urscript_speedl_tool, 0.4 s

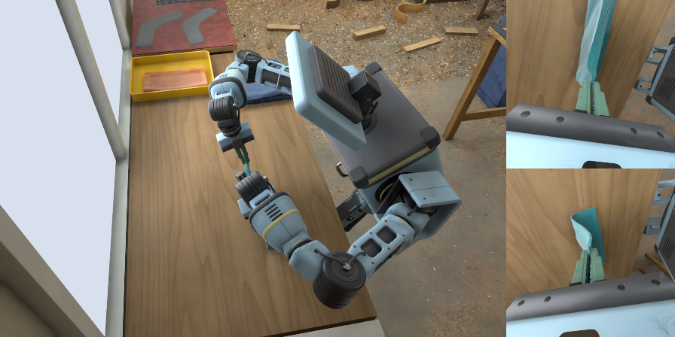R -28 1010 930, 32 94 -16, 92 -26 29, 4. L 34 1009 706, 17 94 29, 92 -26 28, 4. Base. Camera 1198, 0 75 66, 100 0 0

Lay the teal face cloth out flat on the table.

speedl(in_tool([0.013, -0.108, 0.055, -0.06, -0.02, 0.03]), a=5) # right
rq_move(251) # right
speedl(in_tool([-0.014, -0.107, 0.058, -0.06, 0.01, -0.01]), a=5) # left
rq_move(252) # left
set_base([0.000, 0.000, 0.000])
